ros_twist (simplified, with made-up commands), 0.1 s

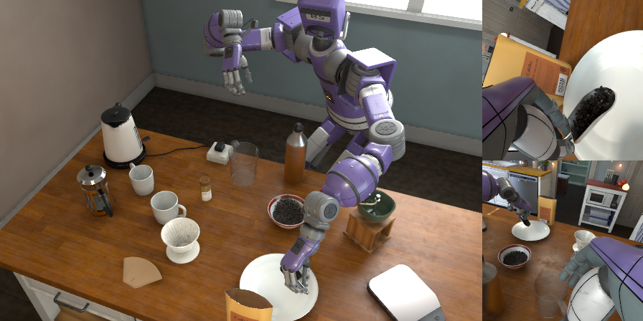R 411 -11 301, -26 34 -91, 79 61 0, 60, tips 15 9 124, 21 84 126, 4 85 126, -12 84 122. L 602 602 80, -5 43 -90, -100 2 6, 5, tips 15 -37 124, 21 -56 125, 4 -58 126, -12 -52 121. Camera 1068 1094 1121, -37 -64 -67, -86 50 -1

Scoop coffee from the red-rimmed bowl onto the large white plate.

right_twist: {linear: {x: 0.000, y: 0.000, z: 0.000}, angular: {x: 0.00, y: 0.00, z: 0.00}}
right_gripper: {position: 0.060}
right_thumb: {thumb_x: 0.000, thumb_y: 0.000, thumb_z: 0.000}
right_index: {index_x: 0.000, index_y: 0.000, index_z: 0.000}
right_middle: {middle_x: 0.000, middle_y: 0.000, middle_z: 0.000}
right_ring: {ring_x: 0.000, ring_y: 0.000, ring_z: 0.000}
left_twist: {linear: {x: 0.031, y: -0.005, z: 0.016}, angular: {x: 0.53, y: 0.36, z: -0.24}}
left_gripper: {position: 0.000}
left_thumb: {thumb_x: 0.000, thumb_y: 0.000, thumb_z: 0.000}
left_index: {index_x: 0.000, index_y: 0.000, index_z: 0.000}
left_middle: {middle_x: 0.000, middle_y: 0.000, middle_z: 0.000}
left_ring: {ring_x: 0.000, ring_y: 0.000, ring_z: 0.000}
